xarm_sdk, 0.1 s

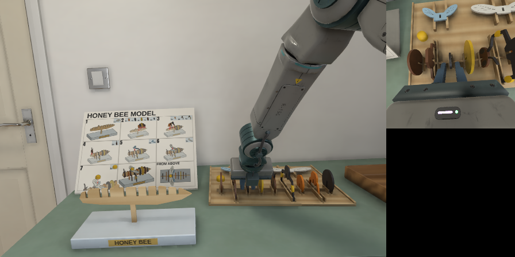R 740 102 38, 61 -6 -79, -9 -100 0, 22. Base. Camera 45 264 355, 98 0 -18, -1 -100 -4
arm.set_servo_cartesian([739.9, 101.6, 38.5, 179.9, -37.7, -5.3])
arm.set_gripper_position(170)
base.move(0.0, 0.0, 0.0)

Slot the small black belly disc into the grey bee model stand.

arm.set_servo_cartesian([739.9, 101.7, 38.6, 179.8, -37.7, -5.3])
arm.set_gripper_position(0)
base.move(0.1, 0.0, 0.0)
